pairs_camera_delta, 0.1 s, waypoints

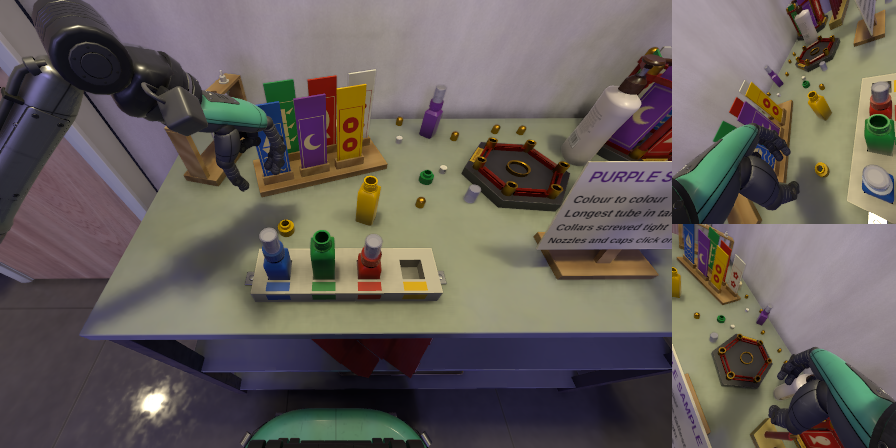R 526 -188 358, 0 62 79, -49 -68 54, 38, tips 15 20 124, 23 73 125, 6 73 125, -10 40 66, -21 39 60. L -119 -77 411, 0 61 79, -68 58 -45, 38, tips 15 -20 125, 23 -74 125, 6 -73 125, -10 -40 66, -21 -39 60. Base. Head 0 40. Camera 1218, 0 -61 -79

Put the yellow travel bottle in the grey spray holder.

R: position x=+0 y=+0 z=+0 rotation rx=+0.3 ry=+0.4 rz=-0.3 grip=+1 thumb thumb_x=+0 thumb_y=+1 thumb_z=+0 index index_x=+0 index_y=+0 index_z=+0 middle middle_x=+0 middle_y=+0 middle_z=+0 ring ring_x=+0 ring_y=+0 ring_z=+0 little little_x=+0 little_y=+0 little_z=-1 | L: position x=+30 y=-3 z=-1 rotation rx=+0.2 ry=-1.1 rz=-1.4 grip=-1 thumb thumb_x=+0 thumb_y=+0 thumb_z=+0 index index_x=+1 index_y=+0 index_z=+0 middle middle_x=+0 middle_y=+0 middle_z=+1 ring ring_x=+0 ring_y=+0 ring_z=-1 little little_x=+0 little_y=+0 little_z=+0 | base forward=+0 left=+0 turn_left=+0.0 | head pan=-0.4 tilt=-0.3
